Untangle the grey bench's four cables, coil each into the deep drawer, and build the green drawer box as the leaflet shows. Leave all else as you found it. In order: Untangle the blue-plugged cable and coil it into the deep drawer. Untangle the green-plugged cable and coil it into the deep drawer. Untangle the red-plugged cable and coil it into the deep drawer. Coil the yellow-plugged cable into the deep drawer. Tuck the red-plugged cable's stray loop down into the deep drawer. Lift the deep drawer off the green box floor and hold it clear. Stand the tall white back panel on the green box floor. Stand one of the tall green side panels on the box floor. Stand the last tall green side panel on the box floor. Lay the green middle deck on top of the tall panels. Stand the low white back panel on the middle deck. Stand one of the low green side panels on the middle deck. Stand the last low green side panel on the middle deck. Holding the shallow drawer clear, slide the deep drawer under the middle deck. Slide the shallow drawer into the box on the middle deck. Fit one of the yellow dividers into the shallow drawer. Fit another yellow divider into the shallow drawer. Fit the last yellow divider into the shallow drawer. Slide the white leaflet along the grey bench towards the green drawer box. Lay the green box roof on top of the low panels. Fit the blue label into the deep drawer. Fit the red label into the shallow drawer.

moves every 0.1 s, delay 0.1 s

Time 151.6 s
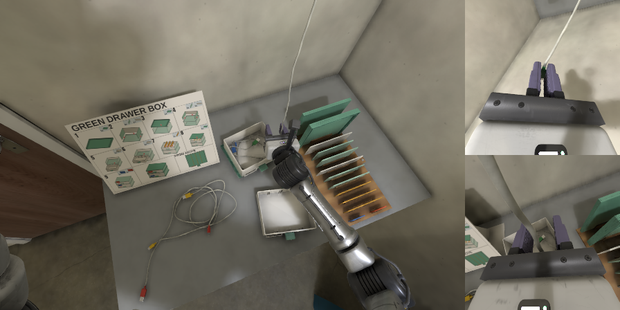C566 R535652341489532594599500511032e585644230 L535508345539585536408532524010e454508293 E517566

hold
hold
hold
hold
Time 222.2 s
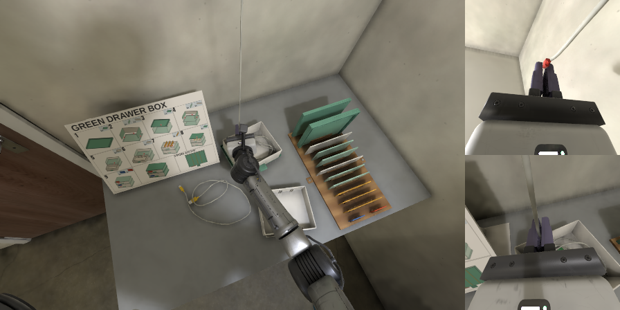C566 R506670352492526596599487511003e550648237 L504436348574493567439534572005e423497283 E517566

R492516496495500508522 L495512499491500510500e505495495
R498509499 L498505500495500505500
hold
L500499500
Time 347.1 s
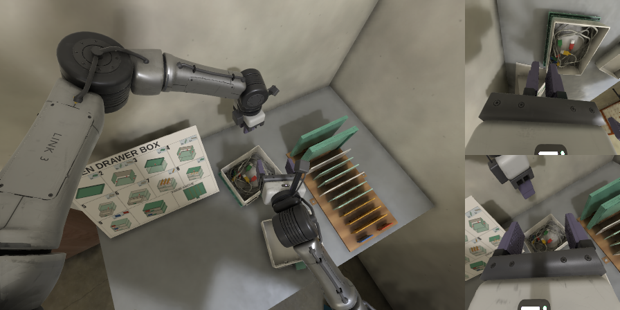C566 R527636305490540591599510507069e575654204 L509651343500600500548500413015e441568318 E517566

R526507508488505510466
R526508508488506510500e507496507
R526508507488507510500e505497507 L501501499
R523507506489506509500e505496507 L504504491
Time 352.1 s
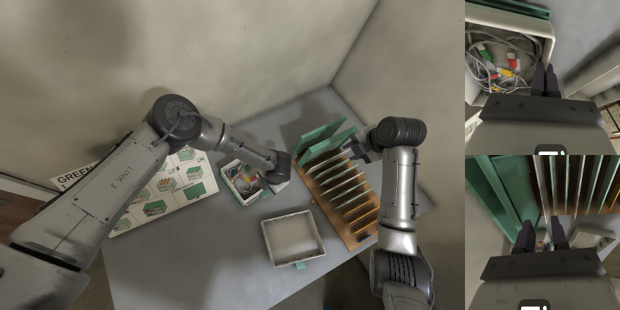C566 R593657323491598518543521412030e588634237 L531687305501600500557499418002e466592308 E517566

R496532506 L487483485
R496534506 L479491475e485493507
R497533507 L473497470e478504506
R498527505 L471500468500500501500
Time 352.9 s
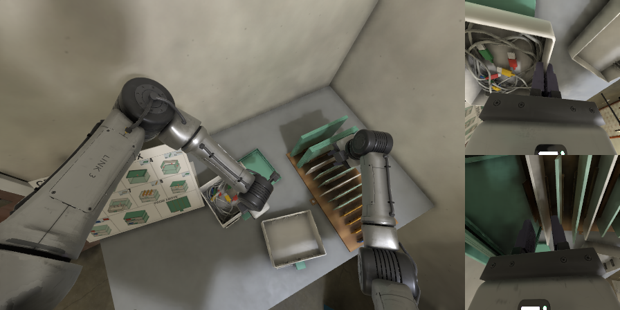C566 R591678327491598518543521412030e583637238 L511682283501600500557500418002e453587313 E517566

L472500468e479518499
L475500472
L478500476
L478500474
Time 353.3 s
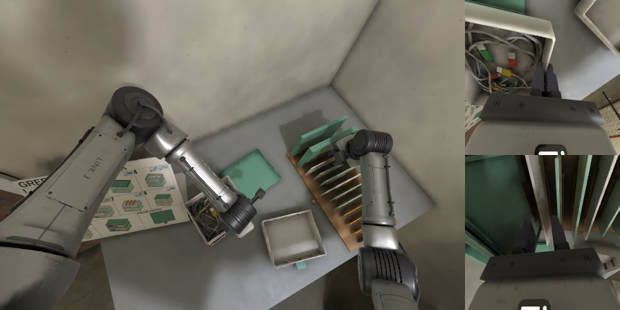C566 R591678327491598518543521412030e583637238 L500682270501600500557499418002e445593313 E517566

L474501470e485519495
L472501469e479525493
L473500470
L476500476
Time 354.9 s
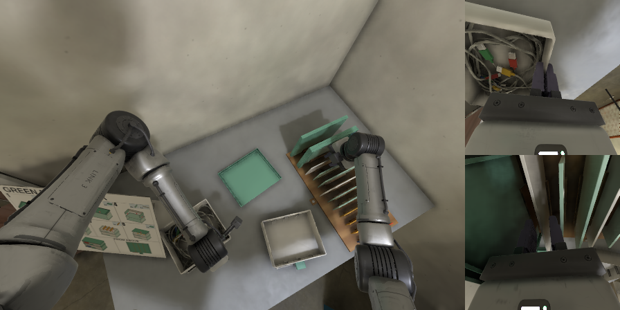C566 R590686329491598518543521412021e581637239 L483682251500600500557500418002e433607309 E517566

R500507501500501500496
R500502501
hold
R500500500500500500495
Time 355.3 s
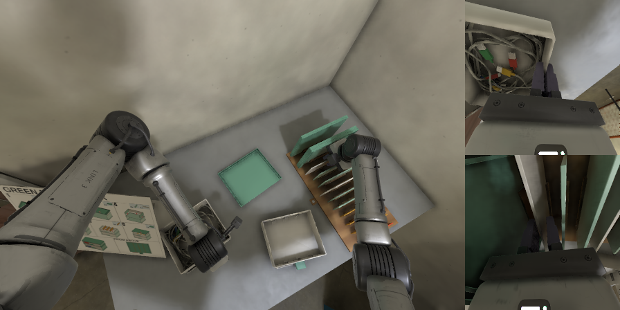C566 R590688329491598519543521412017e580636240 L483682251500600500557500418002e433607309 E517566

hold
R500500500500500500497
hold
R500500500500500500497
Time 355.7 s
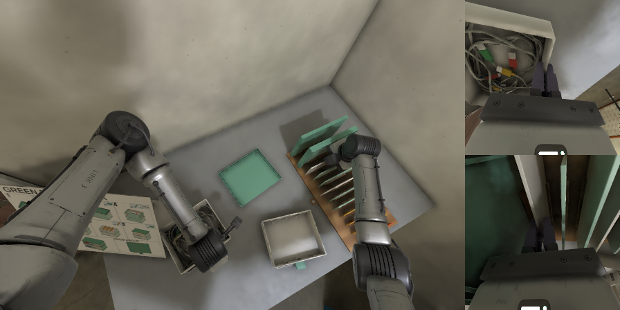C566 R590688329491598519543521412008e580636240 L483682251500600500557500418002e433607309 E517566

hold
hold
R498500503501500500500
hold
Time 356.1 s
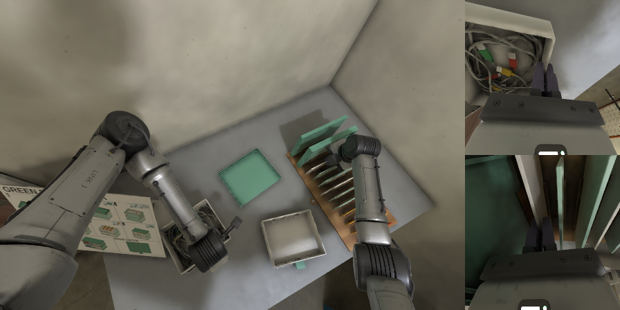C566 R591688329491598518543520412006e581636240 L483682250500600500557500418002e433607309 E517566

hold
R498500503502500500490
Re510496499
Re519491498
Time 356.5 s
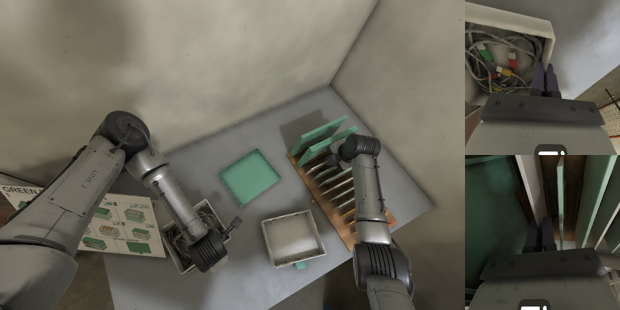C566 R591688329492598517543519412006e580636240 L483682250500600500557500418002e433607309 E517566

Re521489498
R498500503502500501500e520488499
Re518488500
Re517487501
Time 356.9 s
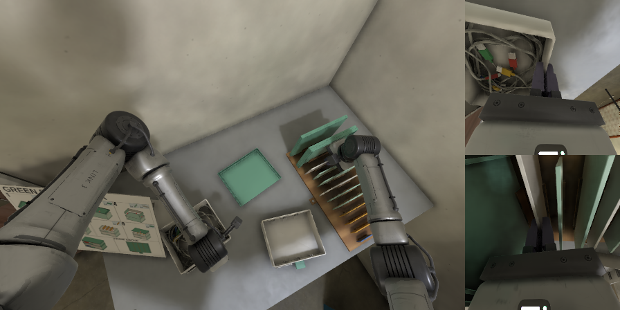C566 R591688328492598517543519412005e589631240 L483682250501600500557500418002e433607309 E517566

Re516486502
Re515485503
Re514484504
Re513484504
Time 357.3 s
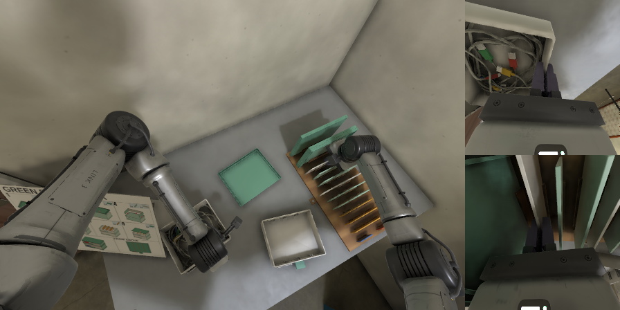C566 R591688328492598517543519412005e596625241 L483682250501600500557500418002e433607309 E517566

Re512484505
Re511484506
Re509483506
R497498504e509483506
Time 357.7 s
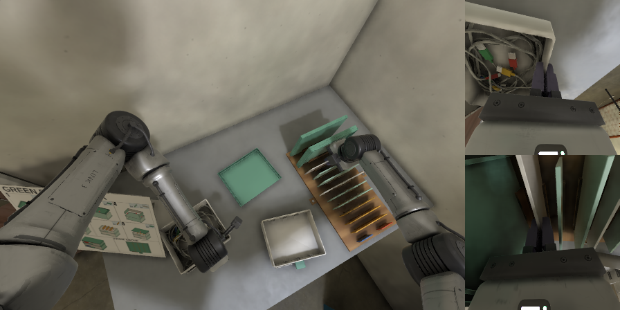C566 R591688328492598517543519412005e601617243 L483682250501600500557500418002e433607309 E517566

R498489502e512485501
R499476500
R501461498
R503454494
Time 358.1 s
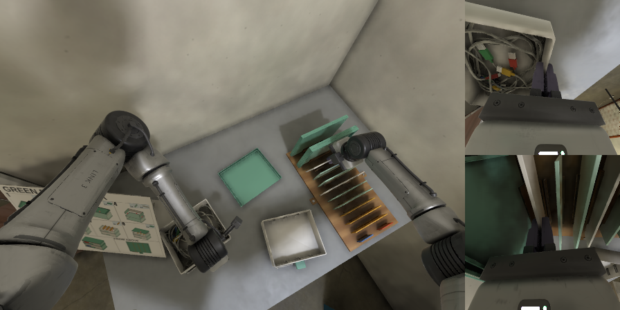C566 R592683327491598519543521412003e609612242 L485683249501600500557500418002e435609307 E517566

R502457489499504501500
R498466488497510502500
R493479489497514502500
R490492490497516502500
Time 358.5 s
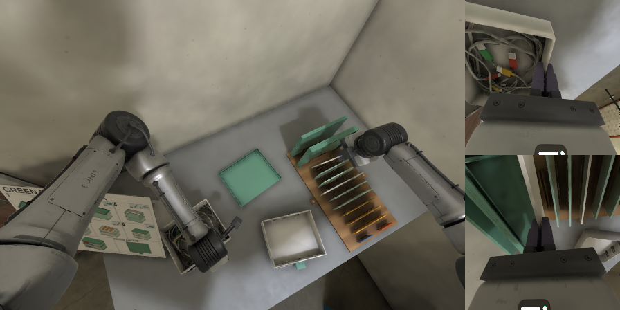C566 R591665323491598518534520408003e615604238 L483682251500600500557500418002e433607309 E517566

R488499490497517503500
R488500491498518503500
R488500492498518502500
R487500492497517502500e500500500
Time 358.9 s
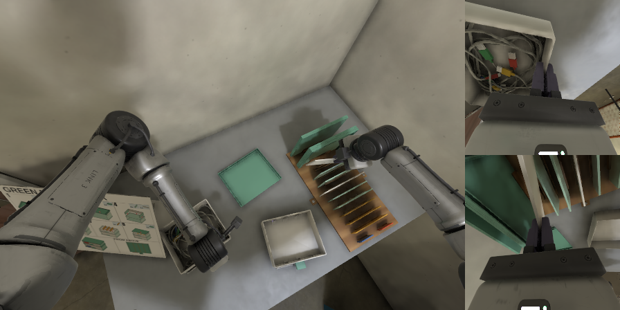C566 R586664319493598517507517402003e616605235 L483682251500600500557500418002e433607309 E517566

R485500493497517503500
R485500495497517503500
R482501496498517502500
R480501498498518502500
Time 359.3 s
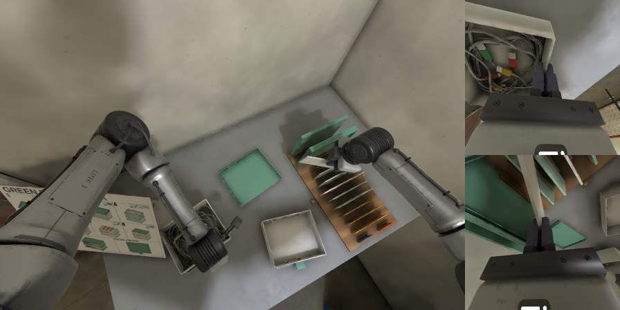C566 R579664316493599515481513403003e616606236 L483682251500600500557500418002e433607309 E517566

R478500499498518502500
R477499500498517502500
R476499501498517502500
R476500501497518501500
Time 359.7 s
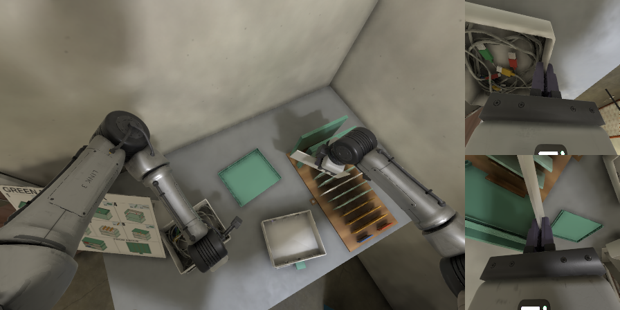C566 R569664316494599513455509411003e612609238 L483682251500600500557500418002e433607309 E517566

R476501501497518501500
R476500501498517502500
R476500501498517502500
R476500501498518502500
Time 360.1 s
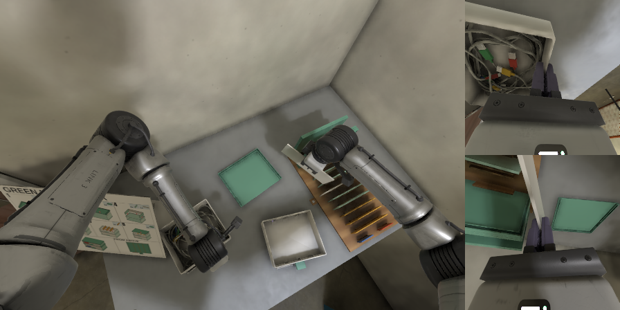C566 R559664316495599511433505426003e607612242 L483682251500600500557500418002e433607309 E517566

R476500502498518501500
R476500502498517501500
R476500502499517501500
R476500502499518501500
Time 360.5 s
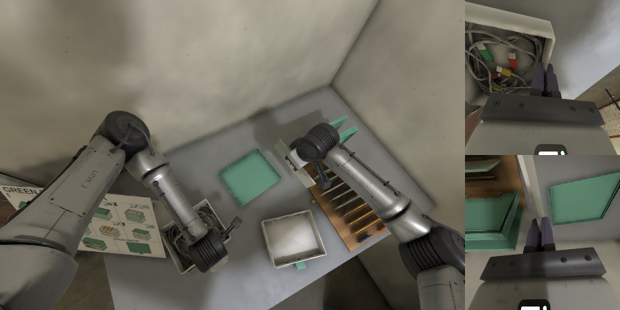C566 R548664317496599509415502447003e600616246 L483682251500600500557500418002e433607309 E517566

R476500503498518501500
R476500503498518501500e482504511
R476499503499517501500e484500512
R477499504499517501500e484501511
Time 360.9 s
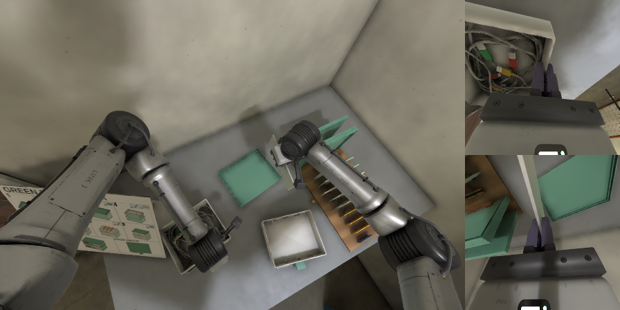C566 R538664318497600508404499472003e592619250 L483682251500600500557500418002e433607309 E517566

R477500504498518501500e481504510
R476500504498518501500
R476500504499517501500
R476500504499517501500
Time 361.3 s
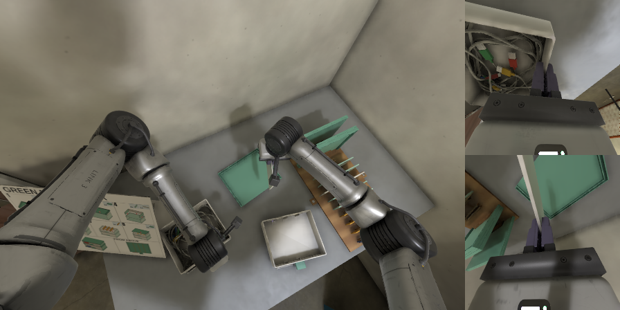C566 R527664320497600506400498499003e584620255 L483682251500600500557500418002e433607309 E517566

R477500505498518501500
R478501505498518500500
R480502506499518500500
R482504507499517500500
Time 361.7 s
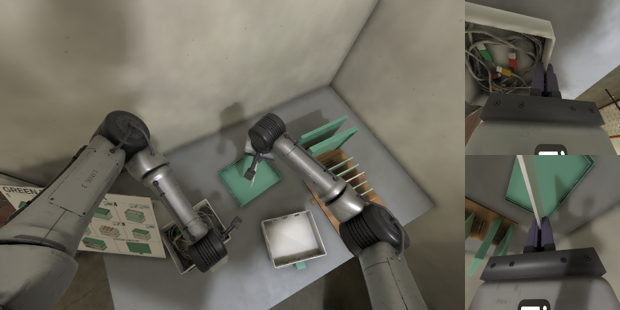C566 R518664322498600504403497526003e573623258 L483682251500600500557500418002e433607309 E517566

R485506508499517500500
R486507509499518500500
R488508509499518500500
R489509510499517500500
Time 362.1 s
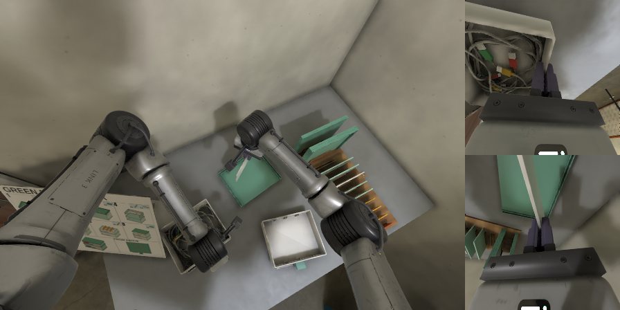C566 R511667326499600503414498551003e564624261 L483682251500600500557500418002e433607309 E517566

R490510511499517500500
R491510511499518500500
R492510511500517500500
R492511510500516500500
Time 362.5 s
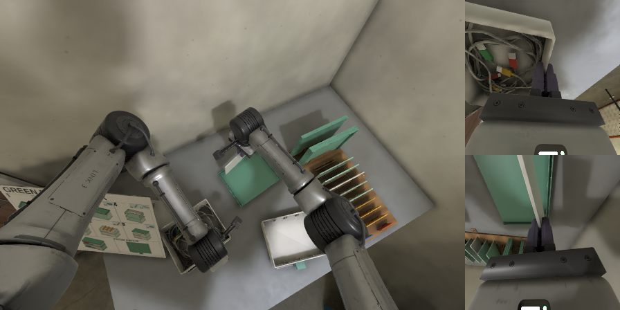C566 R507672330500600501431499572003e554624262 L483682251500600500557500418002e433607309 E517566

R494516508500512500500
R496521505500507500500e487498502
R498521502500503500500e491499501
R500516501
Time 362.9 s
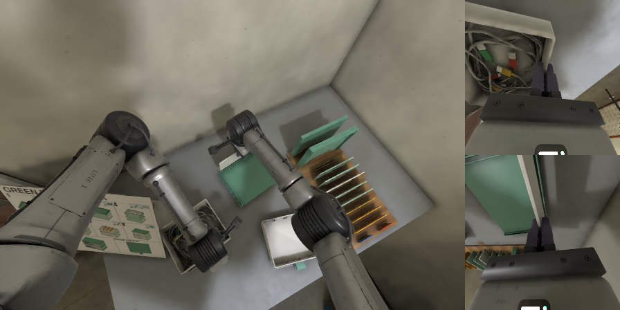C566 R504680333500600500443500582003e547623264 L483682251500600500557500418002e433607309 E517566

R500510500
R500503500500500500500
R500500500
hold
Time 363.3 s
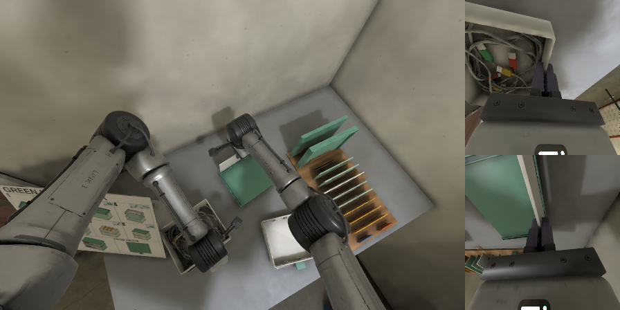C566 R504683333500600500443500582003e545624263 L483682251500600500557500418002e433607309 E517566

hold
R499504499
R499509499500501499500
R499511499
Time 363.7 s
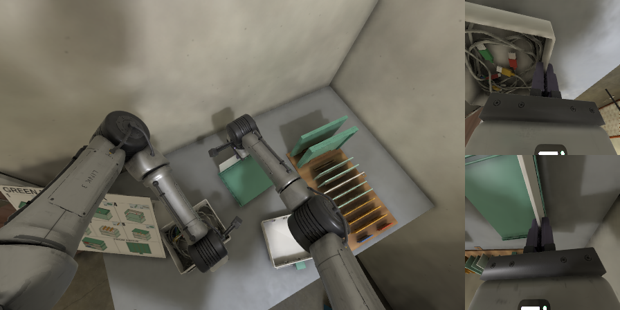C566 R504685333500600500443500582003e545624263 L483682251500600500557500418002e433607309 E517566

R500510499500500500500
R501506500
hold
hold
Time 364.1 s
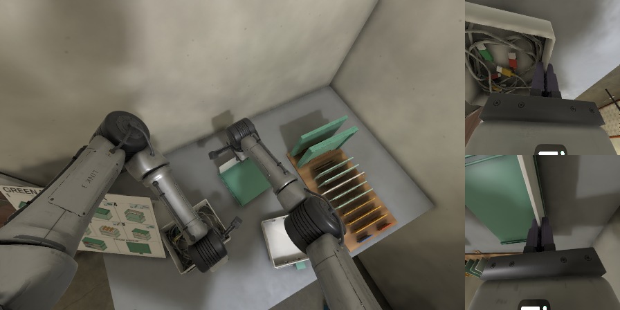C566 R504688333500600500443500582003e543624263 L483682251500600500557500418002e433607309 E517566

R500500500500500500516
hold
hold
hold
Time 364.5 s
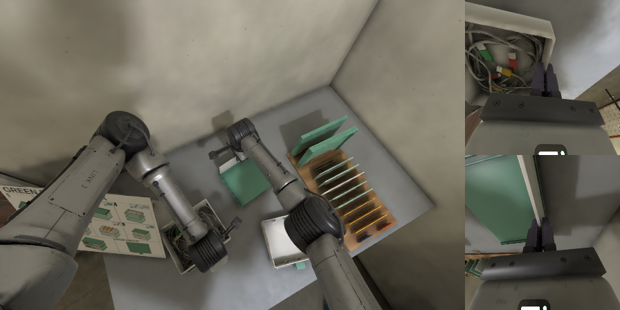C566 R504688333500600500443500582009e543624263 L483682251500600500557500418002e433607309 E517566

hold
hold
R500498500
R500487500
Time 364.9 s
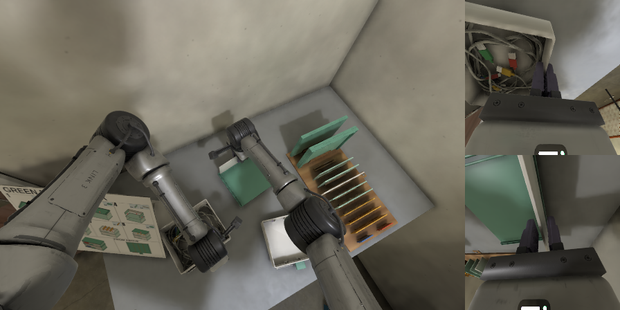C566 R504688333500600500443500582019e543624263 L483682251500600500557500418002e433607309 E517566

R501475500500500500511
R503462497
R506455491499501500500
R515457483499502500500e534502495
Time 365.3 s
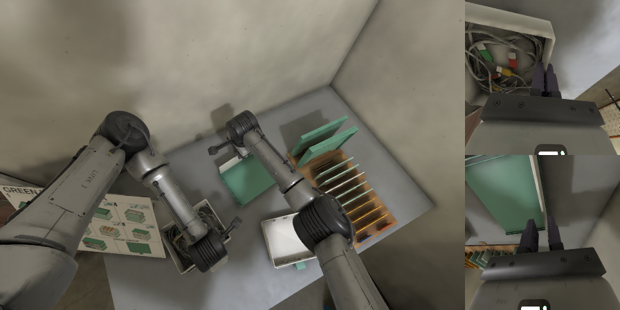C566 R505675332500600500443500582020e548624263 L483682251500600500557500418002e433607309 E517566

R524463476500502500500e540505490
R535473474500502500500e542507485
R543482478499502500500
R549491484499502500500
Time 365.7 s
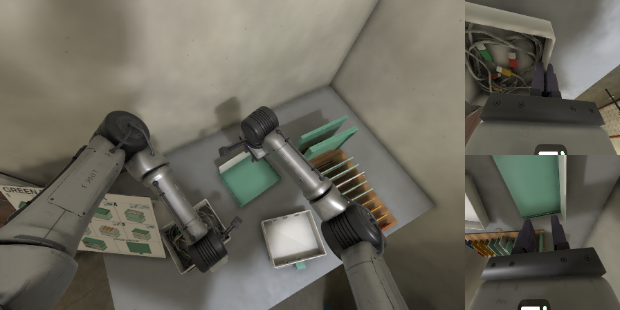C566 R517660322500600501446499584030e564626259 L483682251500600500557500418002e433607309 E517566

R552497488499502500500
R554501489499502500500
R553501491500502500500
R553500493500502500500e535494481
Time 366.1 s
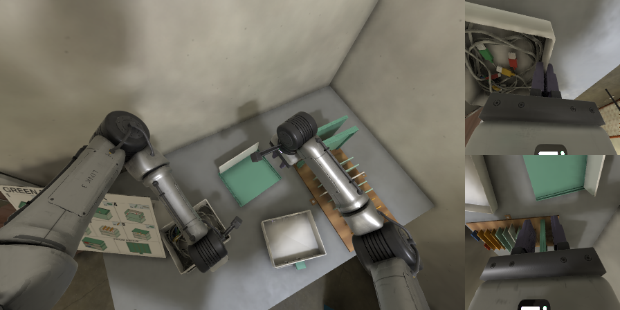C566 R540659316500600500448500586030e581628250 L483682251500600500557500418002e433607309 E517566

R553500494499502500500e534492482
R554500495500502500500
R554501496500502500500
R554502498500502500500
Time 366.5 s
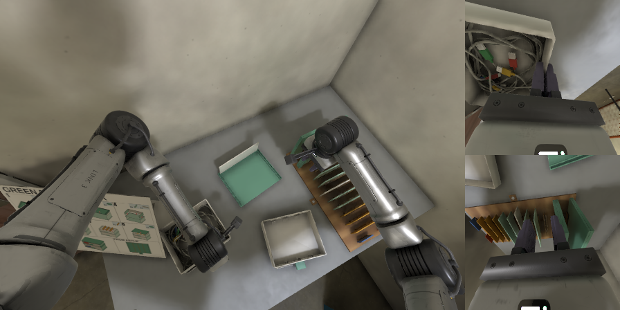C566 R565660313500600500451500587030e598626240 L485683249500600500557500418002e435609307 E517566

R553504502500502500500
R548512509500502500500
R542522515500503500500
R532532518
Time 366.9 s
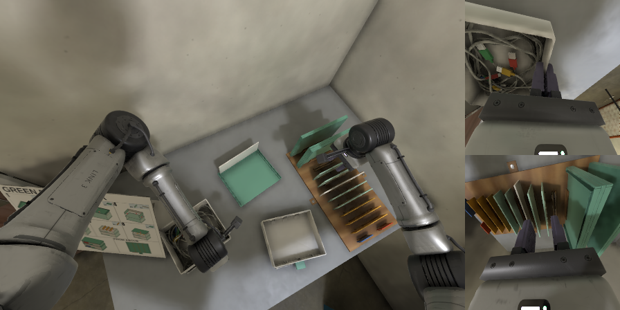C566 R587664315499600500454500589030e606623235 L485683249500600500557500418002e434609307 E517566

R521537516500501499500
R511534510
R503525504
R500513501
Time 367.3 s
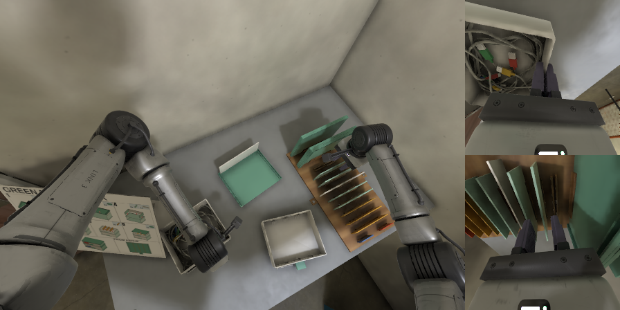C566 R596679320500600499455500589030e602624239 L485683249500600500557500418002e435609307 E517566

hold
hold
R500500500
hold
hold
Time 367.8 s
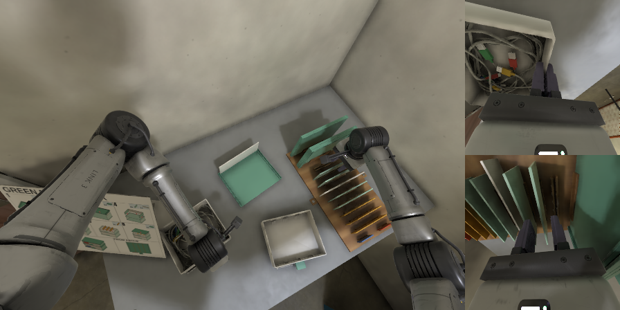C566 R596681320500600500455500589030e601624239 L485683249500600500557500418002e435609307 E517566

hold
R500507500500501500487
R500514500
R500518500
R501518500
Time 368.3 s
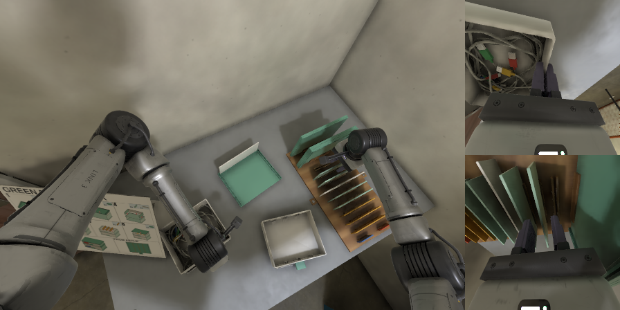C566 R596684320500600500456500590027e599625240 L485683249500600500557500418002e435609307 E517566

R501516499
R500512499501501500500e499500500
R500507500e500499500
hold
